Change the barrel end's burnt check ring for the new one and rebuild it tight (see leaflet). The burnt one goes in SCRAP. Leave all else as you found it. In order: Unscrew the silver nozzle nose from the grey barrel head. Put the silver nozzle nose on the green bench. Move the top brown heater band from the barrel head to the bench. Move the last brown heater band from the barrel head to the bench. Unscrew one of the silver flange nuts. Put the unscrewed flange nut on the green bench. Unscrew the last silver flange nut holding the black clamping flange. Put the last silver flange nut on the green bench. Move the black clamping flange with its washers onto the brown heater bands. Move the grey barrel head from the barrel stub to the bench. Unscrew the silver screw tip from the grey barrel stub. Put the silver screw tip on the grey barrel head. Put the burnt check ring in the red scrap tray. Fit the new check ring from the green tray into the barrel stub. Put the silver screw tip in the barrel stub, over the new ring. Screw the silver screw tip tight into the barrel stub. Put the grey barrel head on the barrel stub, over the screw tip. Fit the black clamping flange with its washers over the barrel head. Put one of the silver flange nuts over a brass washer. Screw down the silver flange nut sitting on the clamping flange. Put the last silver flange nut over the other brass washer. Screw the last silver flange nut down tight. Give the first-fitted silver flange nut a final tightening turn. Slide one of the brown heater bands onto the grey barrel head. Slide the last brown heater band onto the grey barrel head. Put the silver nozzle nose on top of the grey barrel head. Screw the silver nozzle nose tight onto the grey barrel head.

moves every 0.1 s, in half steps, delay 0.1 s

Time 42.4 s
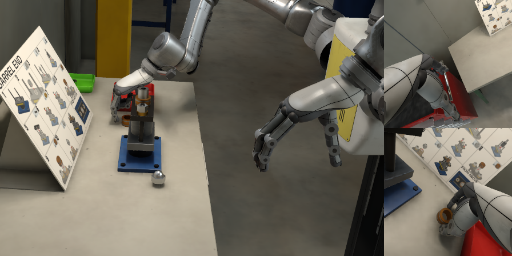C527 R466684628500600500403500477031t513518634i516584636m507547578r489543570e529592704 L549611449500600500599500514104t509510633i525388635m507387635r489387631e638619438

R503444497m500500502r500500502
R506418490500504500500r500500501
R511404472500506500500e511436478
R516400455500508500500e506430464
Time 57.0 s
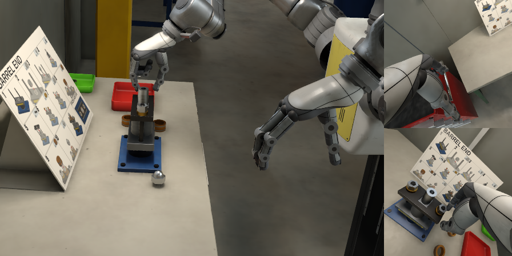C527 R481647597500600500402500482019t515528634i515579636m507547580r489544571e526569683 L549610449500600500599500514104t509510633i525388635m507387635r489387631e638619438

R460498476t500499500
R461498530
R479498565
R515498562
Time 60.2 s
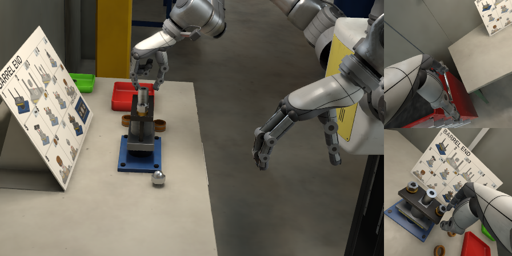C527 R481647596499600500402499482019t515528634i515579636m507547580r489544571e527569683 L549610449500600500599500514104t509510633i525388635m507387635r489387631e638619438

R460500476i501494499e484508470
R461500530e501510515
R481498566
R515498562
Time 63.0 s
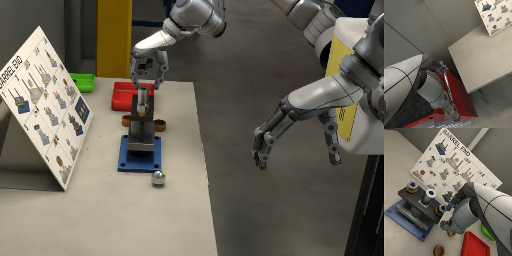C527 R481646597500600500402499483019t515528634i515579636m507547580r489544571e527569683 L549610449500600500599500514104t509510633i525388635m507387635r489387631e638619438

R481500505t501505500i501495499
R482500525t501505500
Rt501504500
R499498504t501504500
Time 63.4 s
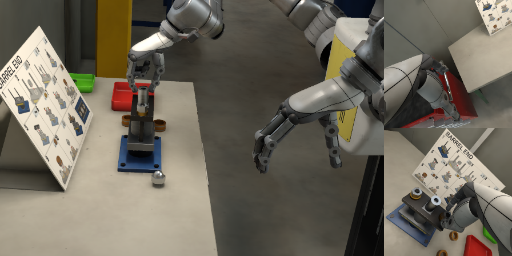C527 R478646596500600500402500482012t516533634i516574635m507547580r489544571e527570684 L549610449500600500599500514104t509510633i525388635m507387635r489387631e638619438

Rt500503499i500497500
Rt501509497i501490498m500500498r500500498
Rt501517494i502483495m500500496r500500497
Rt502521493i503482494r500500497
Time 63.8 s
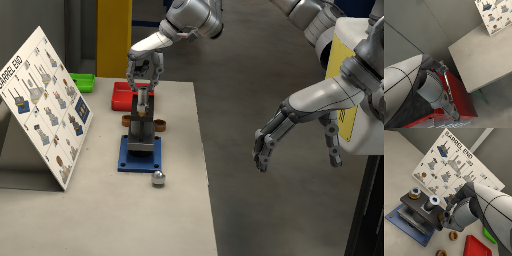C527 R478646595500600500402500482008t516534634i517569634m507547579r489544570e527570684 L549611449500600500599500514104t509510633i525388635m507387635r489387631e638619438

R501498503500494500500t502520493m500500497r500500497
R500496500500464500500t502521493i502485495m500500497r500500497
R500496500500432500500t502521493m500500497r500500497e514514542
R501496503497416501500t502521493m500500497r500500497
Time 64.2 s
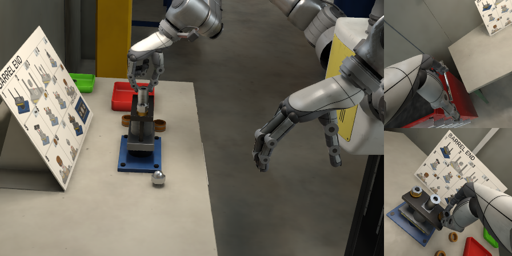C527 R478647596500600501406501465006t516535634i517567634m507547575r489544566e528571689 L549611449500600500599500514104t509510633i525388635m507387635r489387631e638619438

R501496503497412501500t502521493m500500497r500501497
R501496503498416499500t502520493m500500497r500501497
R499496502500420500500t502520493i503484495m500500497r500501497
R500492500497446501500t502520493m500500497e492520503
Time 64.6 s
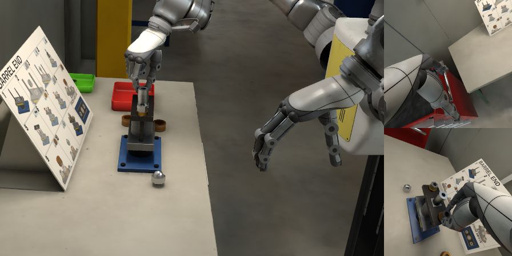C527 R478646596500600501444501417006t516536634i517568634m507548571r489545563e530573693 L549611449500600500599500514104t509510633i525388635m507387635r489387631e638619438

R502492501t501520493m500501497r500501498e491524507
R502494501498494499500t502520493
Rt502520493r500502499
R504498501500500500500t502520493
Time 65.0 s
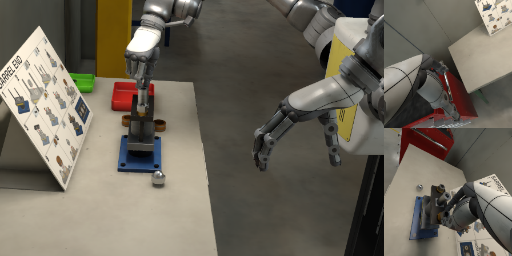C527 R478646596500600500459500409006t516535634i518568634m507548568r489546560e529575694 L549611449500600500599500514104t509510633i525388635m507387635r489387631e638619438

Rt502520493
Rt502520493
R502496501t502520493
R502484501t502520493
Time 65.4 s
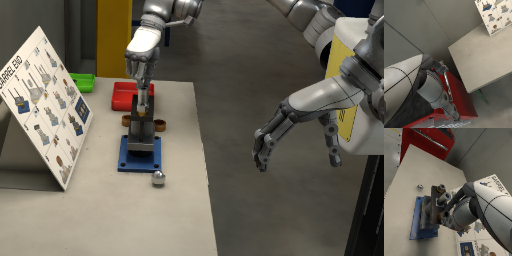C527 R478645596500600500459500409006t516536634i518568634m507549568r489547560e529575695 L549611449500600500599500514104t509510633i525388635m507387635r489387631e638619438

R501468503t502520493
R490468515500508500500t502520493
R473480530500516500500t502519493i501483494
R456512547500524500500t502519493
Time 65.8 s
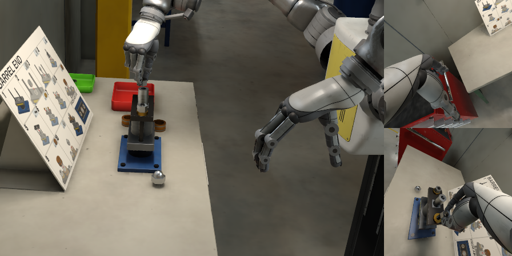C527 R475640598500600500454500411006t516536634i518568635m507549568r489547560e531574696 L550611449500600500599500514104t509510633i525388635m507387635r489387631e638619438

R445546558500532500500t502519493
R448576557500536500500t502519493e492528510
R457594545499538502500t502519493
R471604531499538502500t502519493
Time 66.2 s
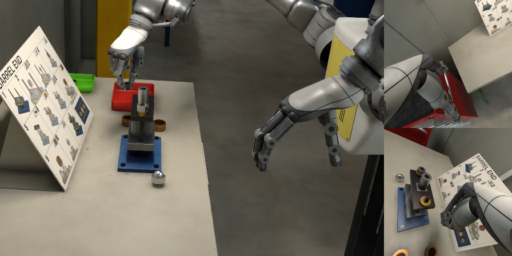C527 R464654609500600500433500426006t516536634i517568634m507548567r489547560e530580698 L549611449500600500599500514104t509510633i525388635m507387635r489387631e638619438

R481610522499536502500t502519493
R490608515499534502500t502519493
R496600509499532502500t502519493
R500578504499526502500t502519493e481564495
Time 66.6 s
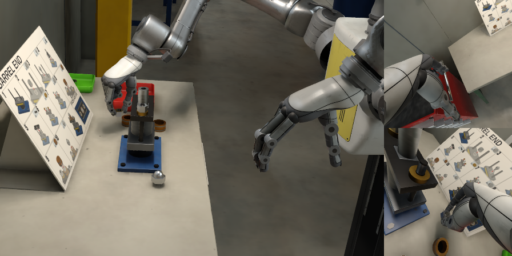C527 R461677612500600500417501445006t516536634i517568634m507548567r489547560e525596699 L549611449500600500599500514104t509510633i525388635m507387635r489387631e638619438

R501554503499518502500t502519493
R502532501499510502500t502519493
R501522503t501516495i502486496
R501512503t500507498i501494498
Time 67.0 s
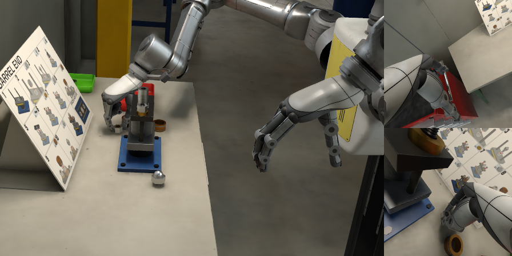C527 R461685612500600500412500452006t516536634i516568634m507548567r489547560e523602698 L549611449500600500599500514104t509510633i525388635m507387635r489387631e638619438

R502506501t500499500i500500499
R502500501i500501500
Rt500499500
hold
Rt500498500i500502500
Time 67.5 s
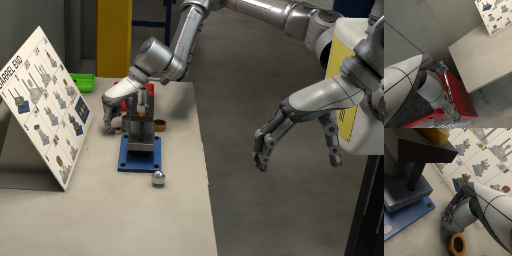C527 R461686612500600500412500452010t516533634i516571635m507548568r489547560e523603698 L549611449500600500599500514104t509510633i525388635m507387635r489387631e638619438

Rt499497500i500503500
hold
Rt499496500m500499504r500498504
Rm500498507r500499505
Rt500497500m500499507r500499506
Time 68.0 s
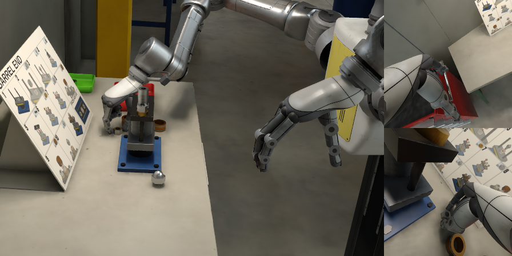C527 R461686612500600500412500452015t515529634i516573635m507547571r489545563e523603698 L549611449500600500599500514104t509510633i525388635m507387635r489387631e638619438

R502484501i500499500r500499504
R502464501m500500502r500498503
R502436501500510500500i500500501m500500502r500498503
R505412498500524500500m500500502r500499503e506446490
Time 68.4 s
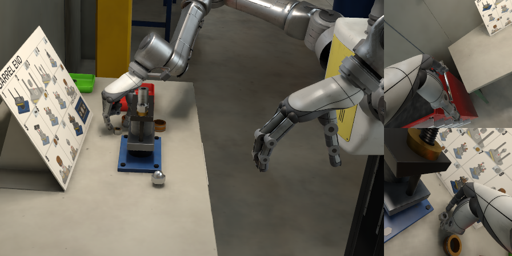C527 R461680612500600500411500455016t515528634i516573635m507547575r489544568e524599699 L549611449500600500599500514104t509510633i525388635m507387635r489387631e638619438

R508396490500534500500m500500502r500500503e505436481
R511390483500538500500t500499500m500500502e503432471
R515388472501540498500m500500502
R520392460503540499500m500500502
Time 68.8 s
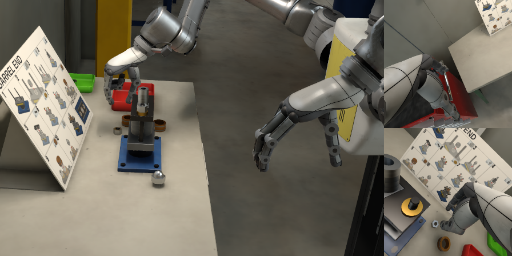C527 R463657608500600499402499480017t515527634i516574636m507546578r489544571e525585694 L549611449500600500599500514104t509510633i525388635m507387635r489387631e638619438

R527400448503540499500m500500502
R532408435502540501500e490436415
R537424422502540501500e489438397
R543440412502540501500e488448386
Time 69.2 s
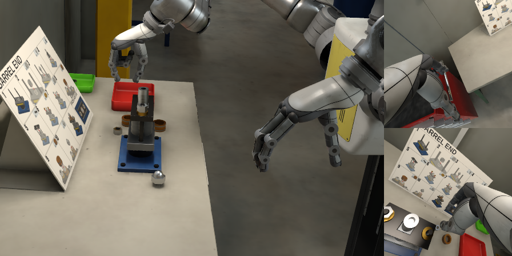C527 R469639595499600500400499509017t515527634i516574636m507546580r489544571e523572678 L549611449500600500599500514104t509510633i525388635m507387635r489387631e638619438

R546462404501540498500e487462373
R547484400501540498500e489474367
R542510415502534501500
R531528437502528501500
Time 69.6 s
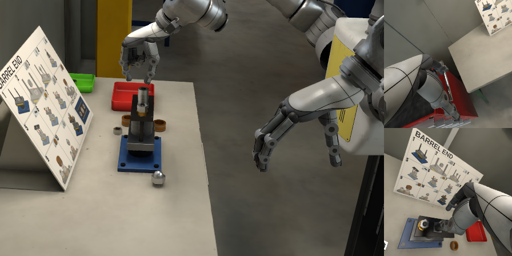C527 R478635575500600500407500536017t515527634i516574636m507546580r489544571e521566653 L549611449500600500599500514104t509510633i525388635m507387635r489387631e638619438

R519528467500518500500
R508518490500510500500
R504508501
hold
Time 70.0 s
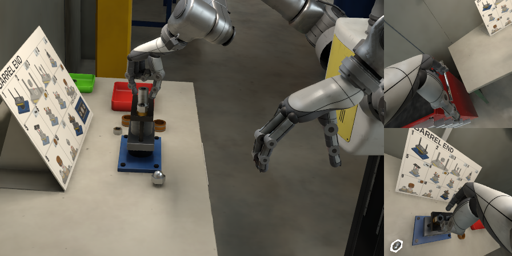C527 R480639571500600500411500545017t515527634i516574636m507546580r489544571e520568645 L549611449500600500599500514104t509510633i525388635m507387635r489387631e638619438

hold
hold
hold
R501512503
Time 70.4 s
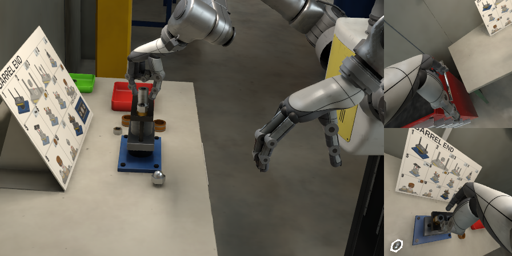C527 R480639570500600501410500545017t515527634i516574636m507546580r489544571e520568645 L549611449500600500599500514104t509510633i525388635m507387635r489387631e638619438

R501528503
R499536502
R501532503t500501500i500497499
R503522503t501504501i500494500
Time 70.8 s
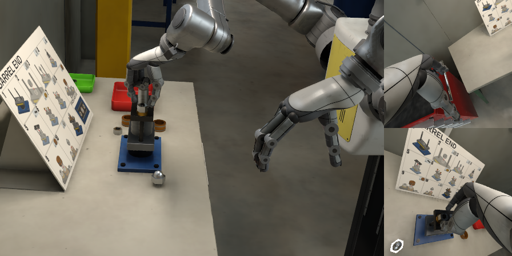C527 R479646571500600501410500545016t515527634i516574636m507546580r489544571e518572645 L549611449500600500599500514104t509510633i525388635m507387635r489387631e638619438

R503510503
Rt501504500i500496500
Rt501505500i500494500
Rt501506500i501494500
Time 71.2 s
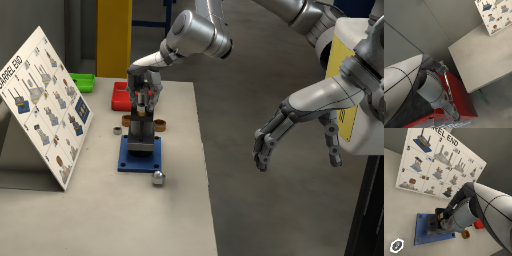C527 R480648571500600501410500544009t515532634i517568636m507546580r489544571e518573645 L549611449500600500599500514104t509510633i525388635m507387635r489387631e638619438

Rt500501499i500498499
Rt501515495i502486494m500501499r500500499
Rt503528489i505473488m500500497r500500497
Rt504537483i507465482m500500496
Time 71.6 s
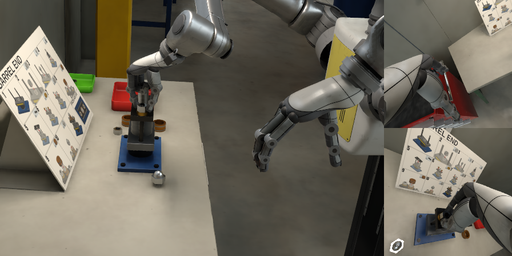C527 R480648571500600501410500545007t516533634i517566635m507547579r489544570e518573645 L549611449500600500599500514104t509510633i525388635m507387635r489387631e638619438

Rt504536484i507466483r500500497
Rt504536484i507466483m500500497r500500497
Rt504535484m500500497r500500497
Rt504535484m500500497r500500497
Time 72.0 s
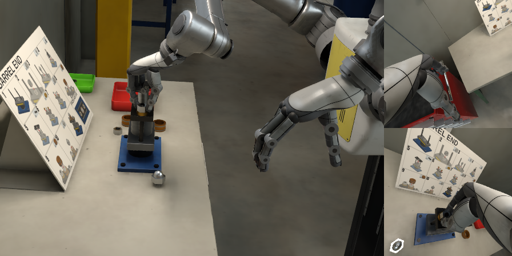C527 R480648571500600501410500545006t516534634i517566635m507547575r489544566e518573645 L549611449500600500599500514104t509510633i525388635m507387635r489387631e638619438

Rt504535484m500500497r500501497
Rt504535484m500500497r500501497
Rt504535484m500500497r500501497
R502498501500496500500t504535484m500500497r500501498
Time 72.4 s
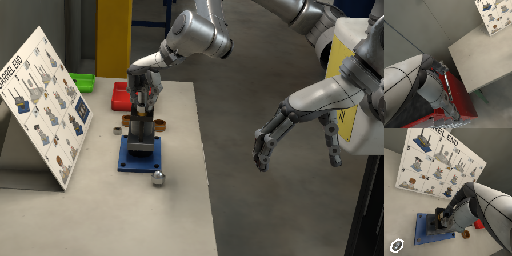C527 R480648571500600501410500545006t516534634i517566635m507547571r489545562e518573645 L549611449500600500599500514104t509510633i525388635m507387635r489387631e638619438

R502498501500474500500t504535484m500501497e501498520
R501496503498452499500t504535484r500502499
R501496503498442499500t504535484
R501498503500440500500t504535484i507465482
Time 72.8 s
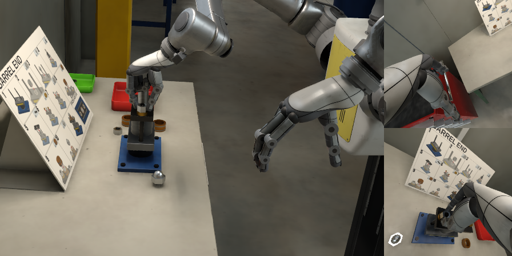C527 R480648571500600500402500517006t516534634i517566635m507548568r489547560e518573653 L549611449500600500599500514104t509510633i525388635m507387635r489387631e638619438

R502498501500440500500t504535484e500510556
R502498501498444499500t502527489i505473488
R502496501498462499500t501510497i502490497
R501496503498484499500t500499500i499500500
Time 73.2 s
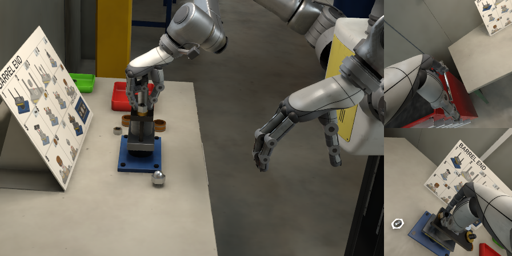C527 R480648571500600501402500480007t516534634i517566635m507548568r489547560e518575663 L549611449500600500599500514104t509510633i525388635m507387635r489387631e638619438

R502498501498496499500i499501500
hold
Rt500500499i500501500
Rt500498500i500502500
Rt499494500i500506500m500500502r500498503
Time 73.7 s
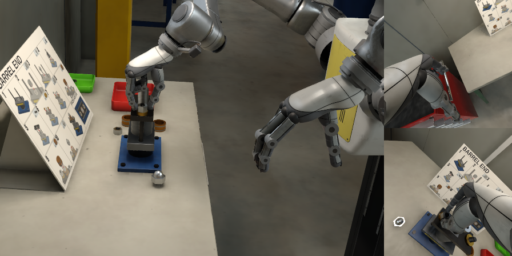C527 R480648570500600500402500478011t515531634i516569635m507548568r489547560e518576663 L549611449500600500599500514104t509510633i525388635m507387635r489387631e638619438

Rm500500505r500497507
Rt500497500m500497506r500497507
R502498505i500501500m499498508r500499506
R499498519m499500507r500500504
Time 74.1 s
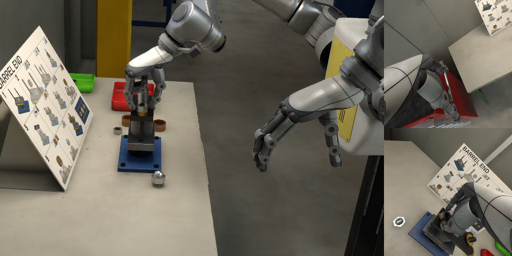C527 R480648571500600500402500478017t515527634i516574635m507546574r489544568e518576664 L549611449500600500599500514104t509510633i525388635m507387635r489387631e638619438

R498498533m500500503r500500503
R510498530m500501502
R524498511m500501502
R528498472m500501502r500500501
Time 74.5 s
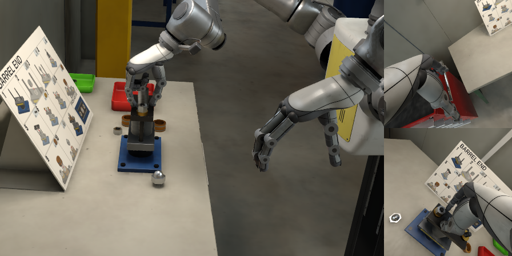C527 R481648575500600500402500478017t515527634i516574636m507547579r489544571e519576668 L549610449500600500599500514104t509510633i525388635m507387635r489387631e638619438

R519498441e492494439
R488498444500498500500
R463498475i501493499
R459498527i500498500
